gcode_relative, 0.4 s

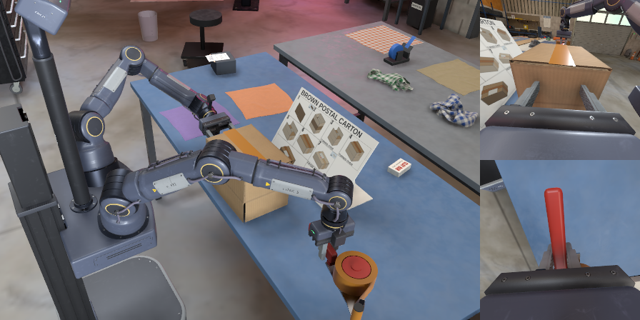R 486 -630 133, 0 0 -100, 98 -18 0, 22. L 508 -28 148, -1 -99 -14, -100 1 0, 81. Base. Camera -143 -1200 1083, 41 68 -61, 86 -51 1

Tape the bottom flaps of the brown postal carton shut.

T1 G91 G1 X0.1 Y-0.1 Z-0.1 A0.0 B0.0 C0.0 S0.0
T2 G91 G1 X0.1 Y3.3 Z6.8 A0.0 B0.1 C1.1 S76.9
